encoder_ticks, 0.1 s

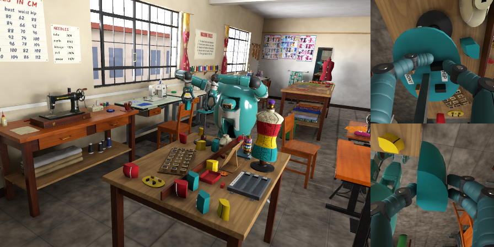R joints 95 100 -67 128 119 -101 131, 289 -330 1071, -19 -4 -98, 18 -98 1, 38, tips 0 -28 145, 12 27 146, -12 29 146. L joints 117 33 -75 98 102 -84 -13, 400 -70 1074, 12 -8 -99, 24 97 -5, 30, tips 0 23 143, 12 -7 140, -12 -42 148. Torso joints 473. Base. Camera 2203 740 1492, -84 -47 -27, -51 86 5
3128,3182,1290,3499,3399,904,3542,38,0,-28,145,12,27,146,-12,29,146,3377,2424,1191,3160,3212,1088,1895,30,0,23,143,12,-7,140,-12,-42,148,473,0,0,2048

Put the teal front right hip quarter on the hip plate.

3128,3181,1290,3498,3399,903,3542,23,0,-12,140,12,15,143,-12,14,143,3357,2419,1178,3173,3188,1105,1905,15,0,-5,130,12,-6,140,-12,0,136,473,0,0,2048
